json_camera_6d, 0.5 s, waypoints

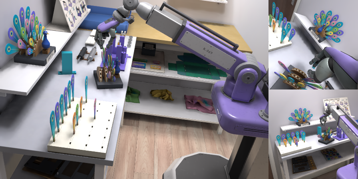R -138 -205 1338, -10 84 53, -96 4 -26, 15, tips 15 32 122, 24 62 123, 6 63 123, -9 31 75, -18 32 66. Base. Camera 698, 11 -85 -51
{"arm": {"position": [-0.138, -0.205, 1.338], "rotation": [0.242, 0.538, -0.807, -0.965, 0.044, -0.260], "gripper": 0.015, "thumb": [0.015, 0.032, 0.122], "index": [0.024, 0.062, 0.123], "middle": [0.006, 0.063, 0.123], "ring": [-0.009, 0.031, 0.075], "little": [-0.018, 0.032, 0.066]}, "base": [0.000, 0.000, 0.000]}

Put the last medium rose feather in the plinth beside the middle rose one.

{"arm": {"position": [-0.141, -0.089, 1.185], "rotation": [0.108, 0.527, -0.843, -0.989, -0.031, -0.146], "gripper": 0.015, "thumb": [0.015, 0.032, 0.122], "index": [0.024, 0.062, 0.123], "middle": [0.006, 0.062, 0.122], "ring": [-0.009, 0.031, 0.078], "little": [-0.018, 0.032, 0.070]}, "base": [0.000, 0.000, 0.000]}
